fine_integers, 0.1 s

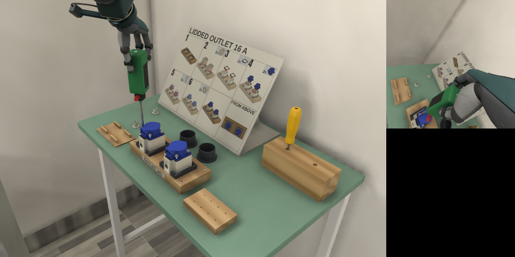R 418 -406 283, -1 0 -100, 65 -76 -1, 36, tips 14 21 124, 23 70 126, 6 73 125. Base. Camera -371 -174 608, 75 -38 -54, -44 -90 1
41837,-40585,28264,-29443,-10830,133,3601,1422,2085,12428,2318,7043,12551,554,7327,12522,0,0,0

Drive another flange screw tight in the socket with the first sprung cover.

41834,-40591,27455,-29461,-10752,187,2120,1698,6061,10941,2173,5080,11945,527,5432,11820,1,-2,1
